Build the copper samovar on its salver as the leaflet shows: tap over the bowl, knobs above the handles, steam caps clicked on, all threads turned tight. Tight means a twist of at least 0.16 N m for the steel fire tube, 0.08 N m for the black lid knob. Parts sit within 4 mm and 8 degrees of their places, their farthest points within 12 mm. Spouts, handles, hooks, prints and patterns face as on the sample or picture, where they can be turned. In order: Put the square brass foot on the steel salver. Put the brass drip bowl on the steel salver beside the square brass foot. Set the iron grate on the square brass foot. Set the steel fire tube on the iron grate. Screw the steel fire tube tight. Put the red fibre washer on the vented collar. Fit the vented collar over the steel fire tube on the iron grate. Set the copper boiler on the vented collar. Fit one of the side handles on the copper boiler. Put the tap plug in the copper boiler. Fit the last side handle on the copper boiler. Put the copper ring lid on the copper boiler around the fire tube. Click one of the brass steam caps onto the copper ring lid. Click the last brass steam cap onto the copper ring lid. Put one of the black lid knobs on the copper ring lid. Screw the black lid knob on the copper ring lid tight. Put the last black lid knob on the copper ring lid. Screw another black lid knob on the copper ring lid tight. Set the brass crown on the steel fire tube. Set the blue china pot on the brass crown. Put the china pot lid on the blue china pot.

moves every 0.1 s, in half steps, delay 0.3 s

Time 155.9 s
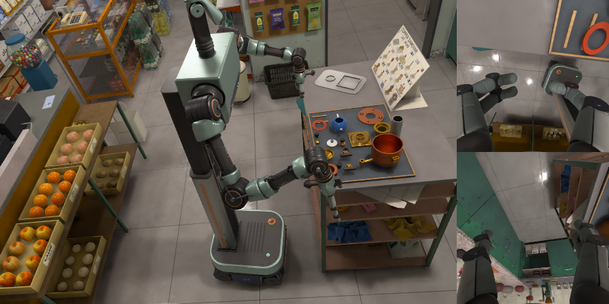C545 R549781447529596495517500599126t500425646i512574647m488574647e461761453 L543819662499600500504500400046t500533632i512470630m488470630e468738677

B501501497
B502502488
B504505475
B507507461
B509509450
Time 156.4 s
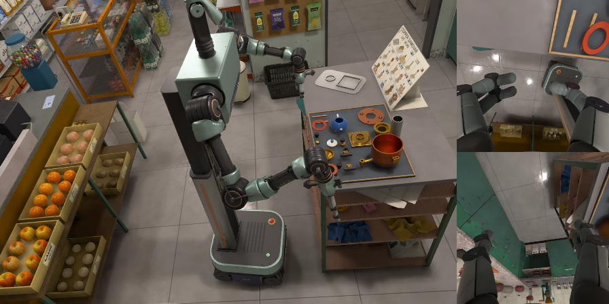C545 R549781447529596495517500598126t500425646i512574647m488574647e461760453 L543819661499600500503500400048t500533630i512468631m488468631e469738677

B511511439
B512512432
B514513426
B514513423
B514513423
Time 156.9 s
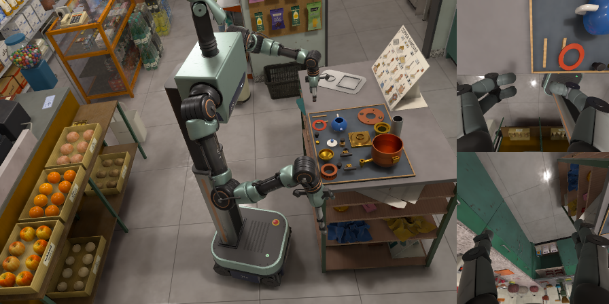C545 R536781434528596491532500595126t500425646i512574647m488574647e450760454 L563819647499600500488500401048t500533629i512468631m488468631e491738674

B513513426
B513513429
B512512435
L497498501498500499500 B510510445
B508508456
